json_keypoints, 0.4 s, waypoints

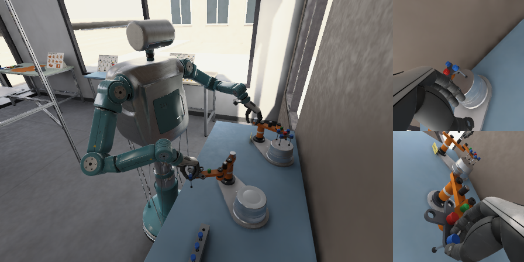R 359 -164 203, 2 0 -100, 56 83 2, 13, tips 15 31 124, 21 61 125, 4 58 125. L 450 390 254, 0 0 -100, -98 -21 0, 31, tips 15 -24 124, 22 -70 126, 4 -70 125. Base. Camera 761 -677 852, -49 70 -53, 83 56 -3
{"right": {"points": [355.9, -164.3, 323.2, 349.6, -178.0, 203.0, 368.2, -150.3, 203.5], "thumb": [15.4, 31.4, 124.4], "index": [21.3, 61.3, 124.7], "middle": [3.6, 58.3, 125.2]}, "left": {"points": [449.5, 389.9, 373.5, 424.6, 384.3, 253.5, 474.6, 395.2, 253.6], "thumb": [14.8, -23.8, 123.9], "index": [21.5, -69.7, 125.7], "middle": [4.1, -70.1, 125.2]}, "base": [0.0, 0.0, 0.000]}

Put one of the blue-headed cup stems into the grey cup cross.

{"right": {"points": [356.4, -164.2, 336.6, 346.7, -183.0, 216.3, 371.8, -145.5, 216.9], "thumb": [15.4, 24.4, 124.4], "index": [20.6, 69.5, 124.8], "middle": [3.5, 67.6, 125.3]}, "left": {"points": [449.5, 390.0, 373.6, 424.5, 384.3, 253.6, 474.8, 395.2, 253.6], "thumb": [15.0, -23.5, 123.9], "index": [21.5, -69.6, 125.8], "middle": [4.1, -70.2, 125.2]}, "base": [-0.2, 0.0, 0.000]}
